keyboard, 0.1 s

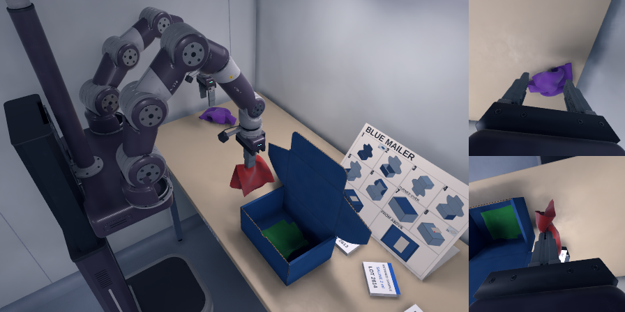R 30 740 817, -1 100 0, -53 -1 85, 2. L -142 805 1320, -1 100 0, -52 0 85, 70. Base. Camera 951, -2 66 75, 100 3 0

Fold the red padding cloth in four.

R> d2 f1 s3 x2
